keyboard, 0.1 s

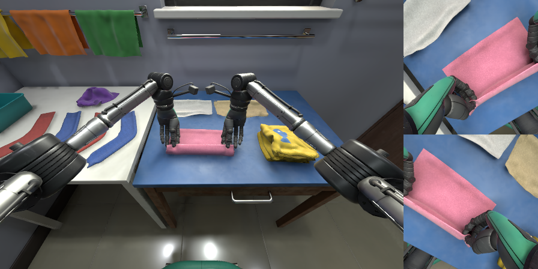R 98 413 342, -9 63 -77, 1 77 63, 0, tips 17 43 123, 29 53 125, 5 55 125, -12 49 122, -27 51 109. L -103 413 346, 5 63 -77, -1 -77 -63, 0, tips 15 -45 122, 23 -57 126, 4 -56 125, -12 -50 122, -27 -52 109. Base. Head 0 33. Camera 1206, 0 72 69, 100 0 0

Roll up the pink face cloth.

R> s3 k1 L> s2 k1
